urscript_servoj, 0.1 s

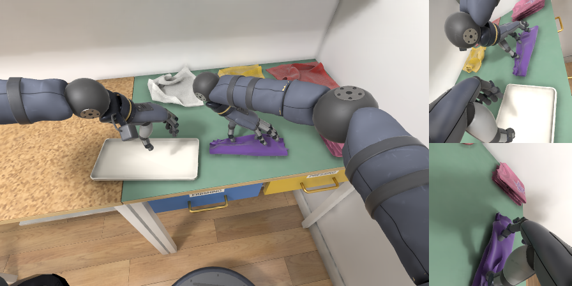R joints 83 -3 -104 57 -105 113 -39, 554 -54 832, -16 -8 -98, 10 -99 6, 90, tips 15 9 124, 21 84 126, 4 145 110, -17 139 103, -30 101 104. L joints 109 62 -122 124 72 -38 27, 473 182 903, 1 -1 -100, -74 67 -1, 60, tips 14 -10 125, 21 -84 126, 4 -84 126, -12 -85 122, -27 -87 109. Torso joints 642. Base. Head 5 52. Camera 125 7 1346, 61 5 -79, 9 -100 0
servoj([1.4567, -0.0506, -1.8163, 1.0033, -1.8329, 1.9720, -0.6841]) # right
rq_move(15) # right
set_thumb([0.015, 0.009, 0.124]) # right
set_index([0.021, 0.084, 0.126]) # right
set_middle([0.004, 0.145, 0.110]) # right
set_ring([-0.017, 0.139, 0.103]) # right
set_little([-0.030, 0.101, 0.104]) # right
servoj([1.9040, 1.0831, -2.1246, 2.1561, 1.2604, -0.6562, 0.4752]) # left
rq_move(97) # left
set_thumb([0.014, -0.010, 0.125]) # left
set_index([0.021, -0.084, 0.126]) # left
set_middle([0.004, -0.084, 0.126]) # left
set_ring([-0.012, -0.085, 0.122]) # left
set_little([-0.027, -0.087, 0.109]) # left
set_torso([0.642])
set_base([0.000, 0.000, 0.0000])
set_head([0.0862, 0.9064])

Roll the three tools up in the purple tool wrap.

servoj([1.4397, -0.0702, -1.8032, 0.9420, -1.8528, 1.9775, -0.7348]) # right
set_index([0.021, 0.085, 0.126]) # right
set_middle([0.004, 0.147, 0.109]) # right
set_ring([-0.016, 0.139, 0.103]) # right
set_little([-0.031, 0.103, 0.103]) # right
servoj([1.9054, 1.0887, -2.1217, 2.1661, 1.2419, -0.6720, 0.5163]) # left
rq_move(96) # left
set_thumb([0.015, -0.009, 0.125]) # left
set_little([-0.027, -0.086, 0.109]) # left
set_torso([0.641])
set_base([0.000, 0.000, -0.0004])
